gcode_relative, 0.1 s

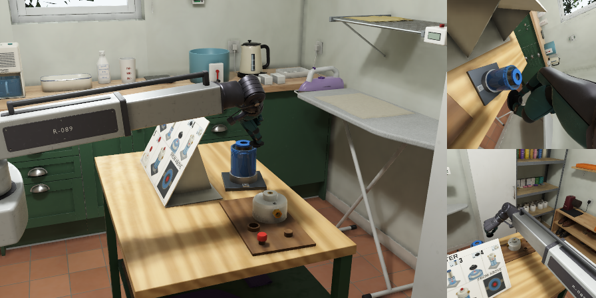R 844 62 193, 45 -2 -89, 6 100 1, 1, tips 15 32 121, 15 64 122, 7 32 70, -8 29 65, -16 31 56. Base. Camera 113 -1201 690, 41 84 -34, 90 -44 0

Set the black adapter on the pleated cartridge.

G91 G1 X1.7 Y19.9 Z6.9 A0.0 B0.1 C2.7 S0.0
